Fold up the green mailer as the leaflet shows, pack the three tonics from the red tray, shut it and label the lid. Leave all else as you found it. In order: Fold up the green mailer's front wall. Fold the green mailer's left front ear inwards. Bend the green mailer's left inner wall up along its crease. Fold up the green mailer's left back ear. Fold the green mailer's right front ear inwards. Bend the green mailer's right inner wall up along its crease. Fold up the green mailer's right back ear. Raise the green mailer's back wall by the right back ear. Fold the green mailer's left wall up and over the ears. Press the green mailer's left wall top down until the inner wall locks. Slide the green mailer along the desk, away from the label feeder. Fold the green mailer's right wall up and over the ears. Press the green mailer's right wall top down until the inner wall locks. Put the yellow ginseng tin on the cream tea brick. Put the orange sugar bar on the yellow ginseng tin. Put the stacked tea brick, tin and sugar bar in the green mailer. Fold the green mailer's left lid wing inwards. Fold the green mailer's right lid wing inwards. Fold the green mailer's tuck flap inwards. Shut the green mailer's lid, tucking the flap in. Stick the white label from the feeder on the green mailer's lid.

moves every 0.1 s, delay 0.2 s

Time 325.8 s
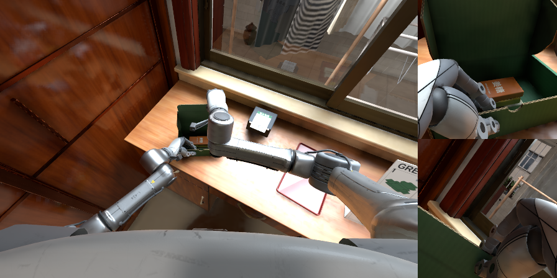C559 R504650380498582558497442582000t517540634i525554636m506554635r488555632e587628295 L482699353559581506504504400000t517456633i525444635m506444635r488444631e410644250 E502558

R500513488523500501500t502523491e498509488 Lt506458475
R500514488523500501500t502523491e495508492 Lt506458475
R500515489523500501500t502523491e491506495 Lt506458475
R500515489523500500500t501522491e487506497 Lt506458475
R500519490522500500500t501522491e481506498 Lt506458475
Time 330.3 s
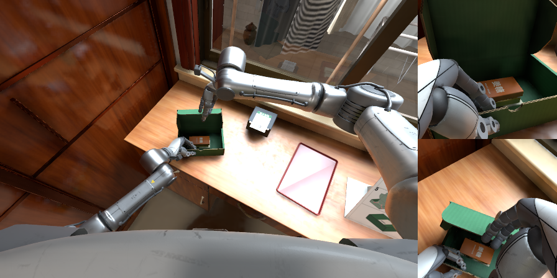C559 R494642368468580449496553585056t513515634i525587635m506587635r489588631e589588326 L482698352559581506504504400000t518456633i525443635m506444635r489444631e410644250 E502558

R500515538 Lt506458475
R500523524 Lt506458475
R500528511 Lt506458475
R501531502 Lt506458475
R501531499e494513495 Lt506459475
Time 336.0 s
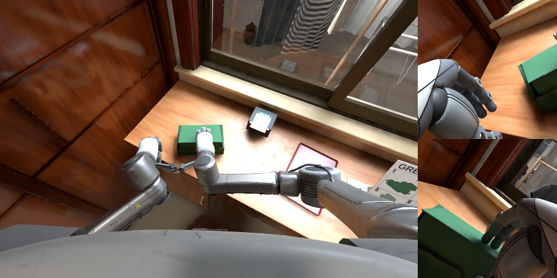C559 R493686356498592539497461592054t513518634i524587635m506589635r489586631e578632291 L452668332496599516520517403027t515471634i525428636m506428635r488428631e400640237 E502558

R501504491488500499500t499497500i500501500m500500499r500502500e501498503
R500506490488500500500t500497500r500502500e500499502
R500507491490500500500r500503500
R501509494494500500500
R501511496497500500500
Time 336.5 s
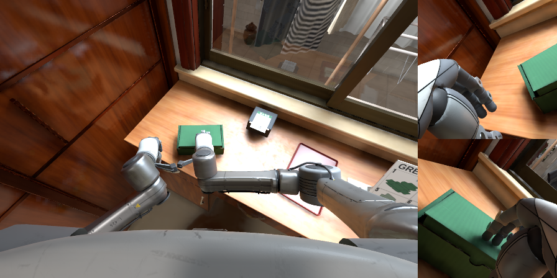C559 R492689351499598520497480598065t512512634i525592636m506594635r489591632e578632292 L452668332496599516520517403027t515471634i525428636m506428635r488428631e399640237 E502558

R501510497m500497501
R501506498m500497501
Ri500499500
Rm500496501
Ri500498500m500495501
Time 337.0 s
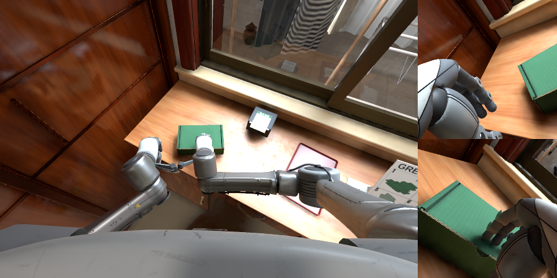C559 R493692351499598519497481598066t512511634i525592635m506594635r489591631e578633292 L452668333496599516520517403027t515471634i525428636m506428635r488428631e399640237 E502558

hold
Rm500495501
R501501498m500494501
R501490497
R504478498499501500500t500501500i500498500m500496500r500498500e506495505
R515471501501505500500t501504500i500495500m500497500r500494500e511494505
R529472504502509499500t501508500i500492500m500496500r500491500e517495501
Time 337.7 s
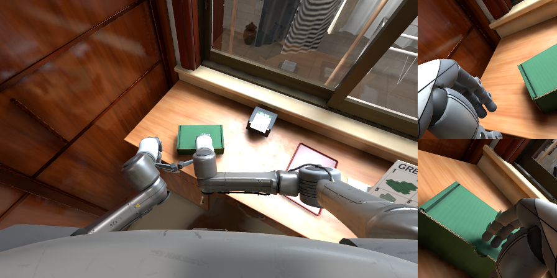C559 R493688350499598518497482598062t512511634i525590635m506588636r489591631e579632292 L452668332496599516520517403027t515471634i525428636m506428635r488428631e399640237 E502558

R540475507504512498500t502510500i500490500m500492500r500490500e521496497
R547478510505514498500t502511500i500489500m500490500r500489500e522496495
R552484511506516498500t502510500i500489500m500489500r500493500e523497492
R554490510506517498500t501505500i500495500m500494500r500495500e522498490
R554494510506517497500t501503500i500496500m500495500r500496500e521499490
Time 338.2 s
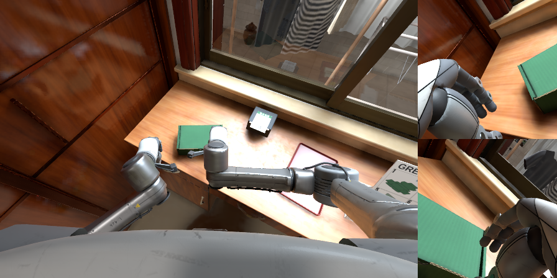C559 R516676355507597525521474594033t514526634i525574636m506576636r489576631e590630290 L452668332496599516520517403027t515471634i525428636m506428635r488428631e399640237 E502558

R555495510506517497500t500500499m500498500e519498490
R555497510506517497500t500508498i499494499m500496499e519498490
R555496510507517497500t500501500i500499500m500499500e517497490
R555497510507517497500t500502500i500499499m500498499e516497491
R550496509506516498500t500498501i500503500m500501500e513496493
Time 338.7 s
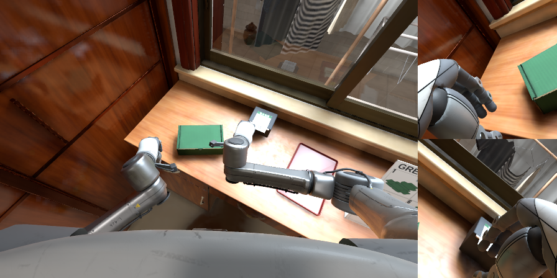C559 R542674360517594530544465583024t515531633i524569635m506572635r489573631e601629285 L452668332496599516520517403027t515471634i525428636m506428635r488428631e399640237 E502558

R530497505504510499500i500502500
R511498501
hold
R499500499500500499500
R499502499502499498500
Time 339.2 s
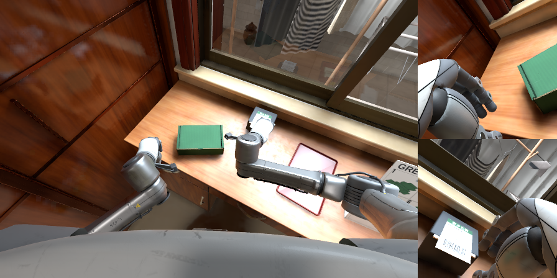C559 R556673363524591533555460573027t515529634i525572635m506572635r489573631e605628282 L452668332496599516520517403027t515471634i525428636m506428635r488428631e399640237 E502558

R499510499512493495500
R499518498523488492500
R499523497528485491500e504503492
R499525500528484491500e497504498
R499530510529485491500e482508504
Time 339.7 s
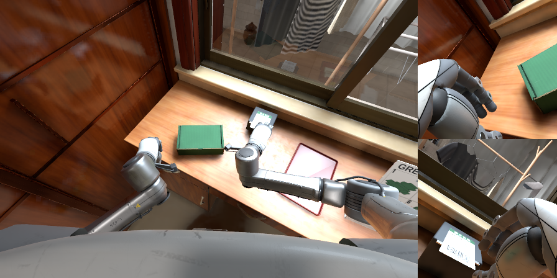C559 R555679364526577559540436566027t515529634i525572635m506572635r489573631e605629279 L452668332496599516520517403027t515471634i525428636m506428635r488428631e399640237 E502558

R500531518527488493500e467511510
R503522522519492496500
R507510523509495498500
R511503522
R512500519t500502500i500499500m500498500r500498500
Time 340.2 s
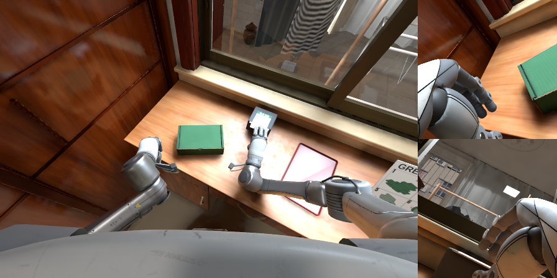C559 R556690374520545587521412541027t515529634i525572635m506572635r489573631e594633283 L452668332496599516520517403027t515471634i525428636m506428635r488428631e399640237 E502558

R508500510t501505500i500496500m500495500r500495500
Rr500495500
R500499499t501504500i500496500m500495500r500495500
Rt501504500i500496500m500495500r500495500
Ri500496500m500495500r500495500
